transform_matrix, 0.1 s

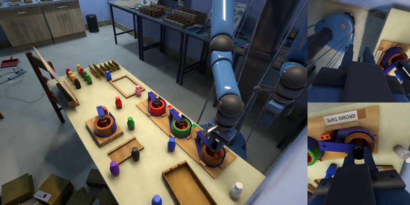R 489 182 85, 0 0 -100, -3 100 0, 28. L 273 265 152, 0 0 -100, 100 0 0, 29. Base. Camera 952 359 694, -47 -59 -66, -79 62 0
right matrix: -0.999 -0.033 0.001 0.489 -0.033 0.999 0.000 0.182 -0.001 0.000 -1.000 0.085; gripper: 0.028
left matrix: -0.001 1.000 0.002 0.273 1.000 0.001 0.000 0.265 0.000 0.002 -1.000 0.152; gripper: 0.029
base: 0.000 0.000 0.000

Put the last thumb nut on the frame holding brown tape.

right matrix: -0.915 0.404 0.001 0.489 0.404 0.915 0.000 0.182 -0.001 0.000 -1.000 0.083; gripper: 0.000
left matrix: -0.001 1.000 0.001 0.274 1.000 0.001 0.000 0.265 0.000 0.001 -1.000 0.151
